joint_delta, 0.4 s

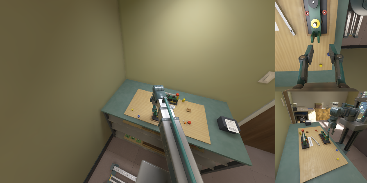R joints -26 96 50 50 0 -95 116, 551 245 166, 0 0 -100, -100 -1 0, 40. Torso joints 629. Base. Camera 32 201 844, 68 27 -69, 37 -93 0

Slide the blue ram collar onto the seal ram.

R409436509509502564591500 B500500500
